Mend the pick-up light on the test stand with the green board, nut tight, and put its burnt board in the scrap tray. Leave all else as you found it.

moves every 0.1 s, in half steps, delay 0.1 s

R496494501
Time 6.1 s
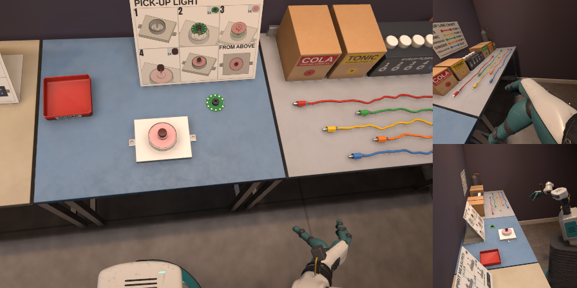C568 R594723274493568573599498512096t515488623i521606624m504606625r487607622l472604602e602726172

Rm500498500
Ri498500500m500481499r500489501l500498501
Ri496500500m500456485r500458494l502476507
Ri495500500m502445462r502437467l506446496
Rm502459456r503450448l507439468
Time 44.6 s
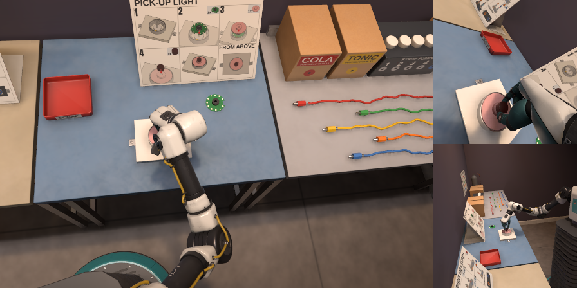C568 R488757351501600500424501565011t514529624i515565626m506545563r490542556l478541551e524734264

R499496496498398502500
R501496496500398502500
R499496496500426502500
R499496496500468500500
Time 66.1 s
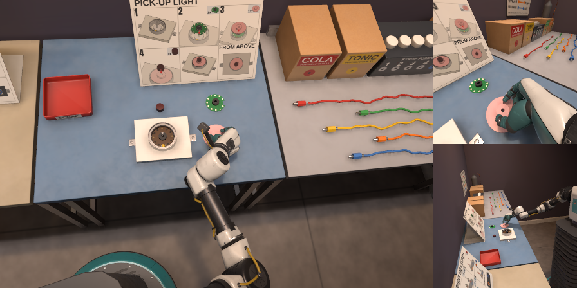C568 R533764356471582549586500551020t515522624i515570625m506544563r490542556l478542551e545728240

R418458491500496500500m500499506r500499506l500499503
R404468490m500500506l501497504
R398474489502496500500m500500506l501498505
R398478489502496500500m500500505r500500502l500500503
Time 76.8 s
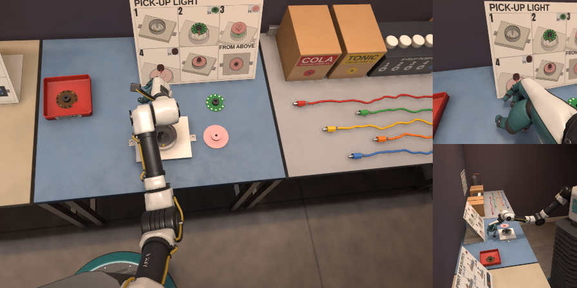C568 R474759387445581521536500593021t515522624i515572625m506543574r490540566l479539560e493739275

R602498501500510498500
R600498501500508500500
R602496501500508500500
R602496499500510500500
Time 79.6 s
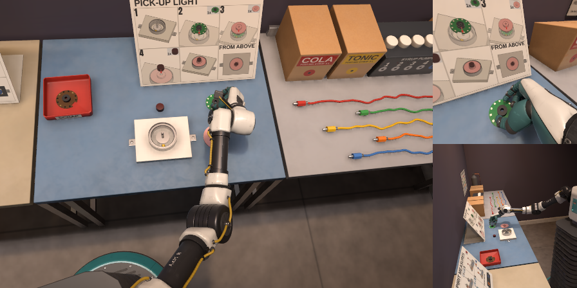C568 R534768389450581530552500585021t515522624i515572625m506543574r490540566l479539560e522725275

R499506496
R499506496
R499506496
R496504497
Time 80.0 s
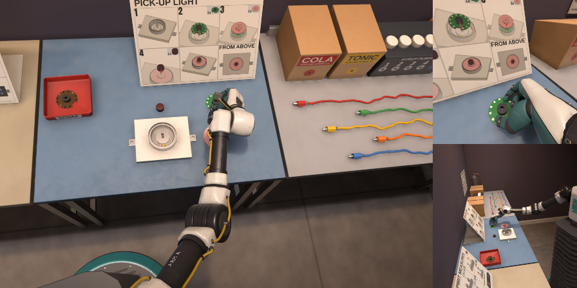C568 R534771389450581530552500586021t515522624i515572625m506543574r490540566l479539560e522726275

hold
R499494496t500502500i500497500
Rt500507499i500493499m500501498r500500498l500500498
Rt500511499i501489498m500500497r500500497
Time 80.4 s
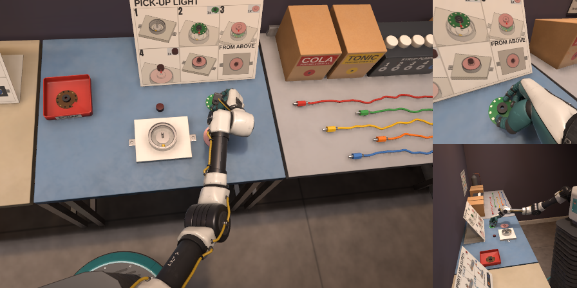C568 R534771389450581530552500586019t515523624i515571625m506543574r490540566l479539560e521726276

Rt500510498i501490498m500500497l501500497
Rt501508499i501492499m500500497r500500497
Ri501492498m500500497r500500497l501501498
Rt500502500i500497500m500500497l500500498
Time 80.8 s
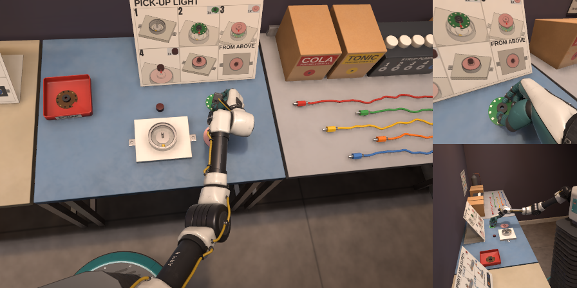C568 R534771389450581530552500586010t516529624i516564625m506543569r490540562l479540556e521726275

Rt500501500i500499500m500500497r500500497l500500498
R498492498500502500500m500501498r500501498l500500498
R497486495500510500500t500504499i500496499l500501499
R493474492500518500500
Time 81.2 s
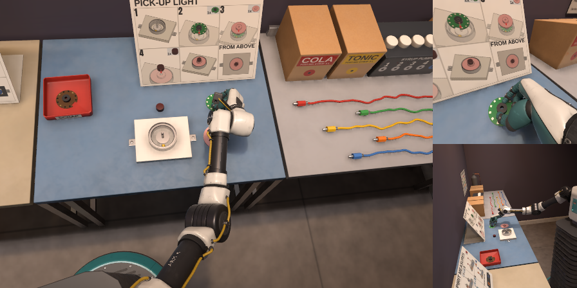C568 R534770389451581531553500585011t516528624i516565625m506544566r490541559l479540554e521726275

R487454485500526500500r500501500
R476444477502532500500m500500501
R464452468502536500500t500505499i501495499
R454466464500536500500t500506499i501494499m500500499r500501499
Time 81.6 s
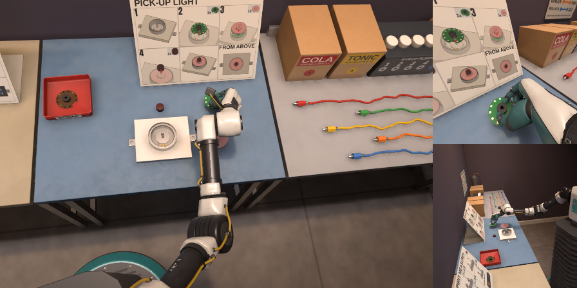C568 R530761385460581542572500569010t516529624i516565625m506544567r490541559l479541554e523732267

R451476461500538500500t500507499i501493499r500501498l500500499
R451484461500538500500t500508498i501492498m500501498l500501498
R453488461500536502500t501509498i501491498m500501498r499501498
R455490462500536502500t501510497i501490497m500501498
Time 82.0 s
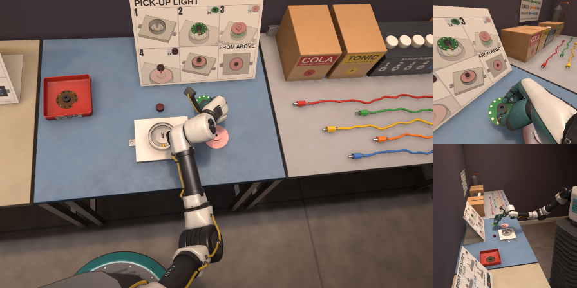C568 R520757377473581552589500546010t515529624i516564625m506545564r490543557l478541552e516740262

R455490462498538500500t501511497i501489497r500501499l500500499
R453488463498538500500r500500499
R452488465500536500500
R453490463500536500500
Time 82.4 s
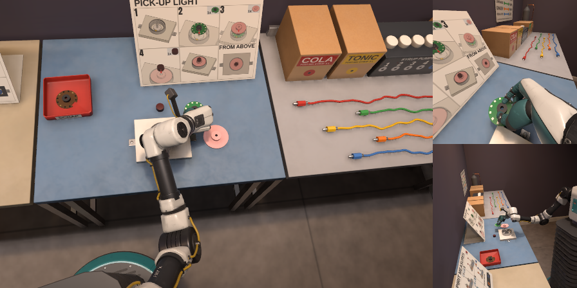C568 R511755370489581558598500520010t515530624i515564625m506545563r490543556l478541551e501746262

R453490463498536500500
R453490463498536500500
R452490465498536500500
R451490463498538502500
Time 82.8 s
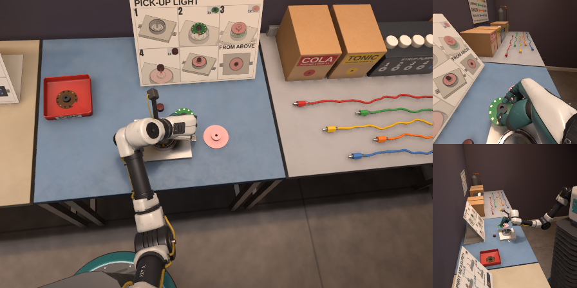C568 R504753363503581559600500496010t515530624i515564625m506545563r490543556l478541551e488748263

R449488463500538502500
R449488463500536500500
R451492461498532500500
R456494466500528500500
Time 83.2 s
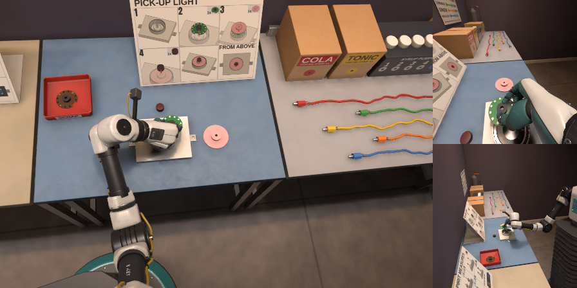C568 R493751354520581555594500466010t515530624i515564625m506545563r490543556l478541551e470745264

R467500475500522500500t500509498i501491498
R479502483500514500500t500508498i501493498m500500499
R490504490t500504499i500496499m500499500
R497502495i501496499m500499502r500500501l501500501
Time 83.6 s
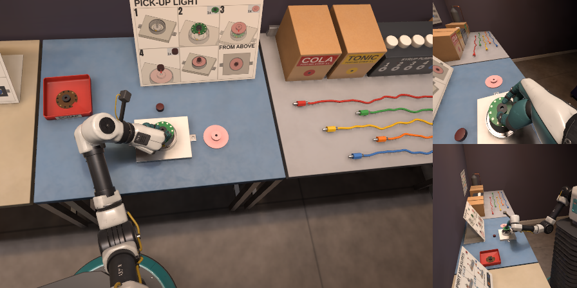C568 R488752350526581553589500455010t515529624i515564625m506545563r490543556l478541551e465744264

R498502498m500499503r500499502l501499502
Rm500500503r500499502
R498500498
hold
